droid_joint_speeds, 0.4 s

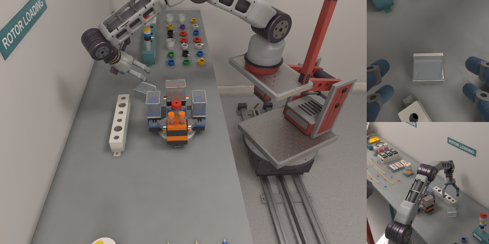R joints 1 55 63 -21 97 -119, 878 -99 160, -55 -35 -76, -54 84 0, 90, tips 18 -53 146, 18 53 147, -18 53 147, -18 -53 147. Torso joints 376. Base. Camera 1157 858 785, -34 -65 -68, -89 46 0

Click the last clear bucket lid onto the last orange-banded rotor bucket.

[0.01, 0.17, 0.06, 0.01, -0.21, 0.08, 0.29, 0.000, 0.000, 0.000, 0.000, 0.000, 0.000, 0.000, 0.000, 0.000, 0.000, 0.000, 0.000, 0.000, 0.000, 0.000, 0.000]
